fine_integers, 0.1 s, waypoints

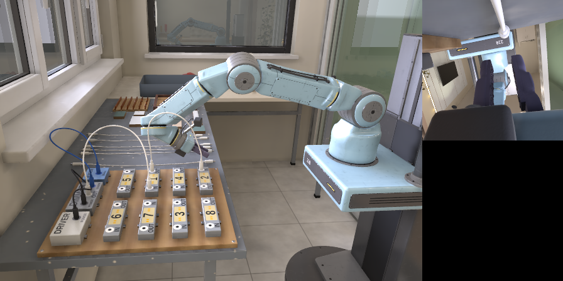R 552 -48 45, -85 -1 -52, 1 -100 0, 21. Camera 641 968 500, -10 -92 -37, -99 10 2
55184,-4773,4515,27403,181,-15337,2149

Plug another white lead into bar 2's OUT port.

55052,-4864,4055,27435,239,-15317,2203
